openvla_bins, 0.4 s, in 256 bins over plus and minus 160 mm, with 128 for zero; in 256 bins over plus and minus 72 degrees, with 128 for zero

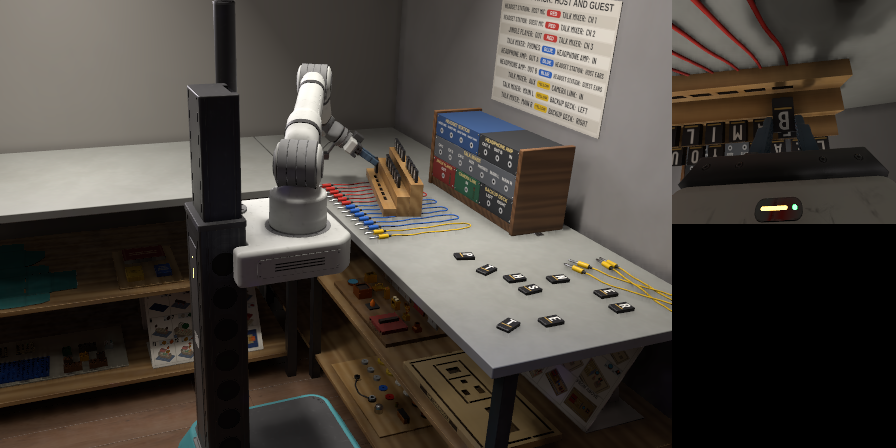R 130 -222 2441, 79 53 29, -9 -38 92, 31. Base. Camera 796, 3 -93 -38

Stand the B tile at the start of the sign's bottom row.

128 142 134 128 128 128 51 128 128 128
